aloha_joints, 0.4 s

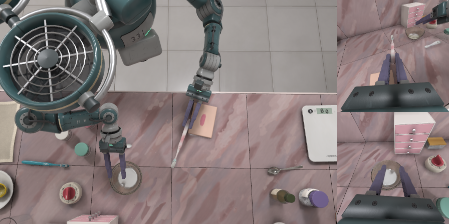R joints 46 69 -69 128 11 -94 -70, 381 -368 95, 61 -55 -57, -73 -68 -12, 38. L joints 45 25 -56 94 68 -37 160, 428 -68 109, 39 -82 -42, -90 -43 0, 12. Torso joints 571. Camera 513 -226 1012, -18 15 -97, 70 72 -2
[0.778, 0.440, -0.979, 1.640, 1.187, -0.651, 2.797, 0.16, 0.806, 1.200, -1.204, 2.229, 0.199, -1.641, -1.228, 0.48, 0.571]

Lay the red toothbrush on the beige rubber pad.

[0.477, 0.729, -0.845, 1.717, 1.657, -0.429, 2.253, 0.10, 0.967, 0.946, -1.159, 2.076, 0.264, -1.790, -1.367, 0.98, 0.570]
